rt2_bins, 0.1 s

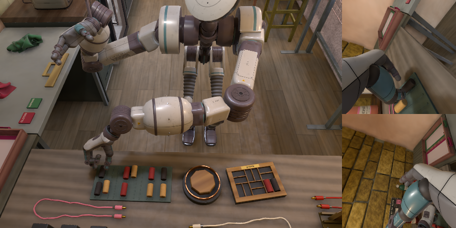R 526 -485 455, 92 37 15, 40 -86 -32, 119, tips 21 -14 152, 30 130 154, 6 130 155. L 782 -422 66, 47 2 -89, -5 100 -1, 14, tips 22 -34 153, 23 -82 155, 8 -55 93. Base. Camera 1211 -49 981, -61 -9 -78, -10 99 -4

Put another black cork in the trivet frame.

0 128 128 128 128 128 128 0 128 128 128 128 128 128 128 128 128 129 127 122 128 128 128 226 128 128 128 128 128 128 128 128 128 128 128 128
